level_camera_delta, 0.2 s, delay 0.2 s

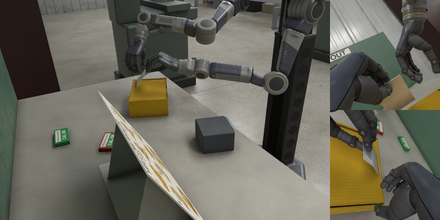R -149 440 1292, 0 100 0, -46 0 -89, 33, tips 15 23 124, 21 70 126, 4 71 126, -13 72 121, -27 74 109. L -95 409 1202, -85 50 18, 49 86 -10, 0, tips 15 -40 124, 21 -53 125, 4 -50 124, -12 -49 121, -28 -50 109. Base. Camera 1380, -3 46 89, 100 6 0

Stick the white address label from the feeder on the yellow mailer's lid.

R500500500500500500501t500500500i500500500m500499500r500500500l500500500 L495505504500501500500t500495498i500505498m500504498r500501499l500500500 B500500500
